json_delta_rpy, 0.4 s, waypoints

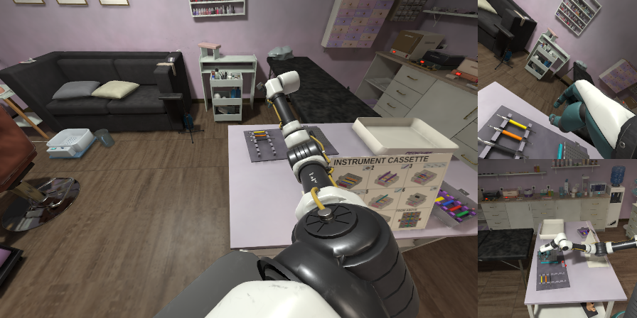R 556 -682 226, 21 -16 -96, 80 -54 26, 6, tips 15 31 124, 16 62 126, 7 43 74, -10 40 66, -22 39 59. Base. Head -40 45. Camera 67 -58 624, 52 -45 -73, -64 -77 2

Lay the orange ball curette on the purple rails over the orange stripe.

{"arm": {"position": {"x": -6.2, "y": 8.4, "z": -162.1}, "rotation": {"roll": 0.1, "pitch": -0.6, "yaw": 0.1}, "thumb": {"thumb_x": 0.1, "thumb_y": 0.0, "thumb_z": 0.0}, "index": {"index_x": -0.1, "index_y": 0.0, "index_z": 0.0}, "middle": {"middle_x": 0.0, "middle_y": 0.0, "middle_z": 0.1}, "ring": {"ring_x": -0.1, "ring_y": 0.0, "ring_z": -0.4}, "little": {"little_x": 0.6, "little_y": 0.0, "little_z": -0.5}}, "base": {"forward": 0.1, "left": 0.1, "turn_left": 0.0}}
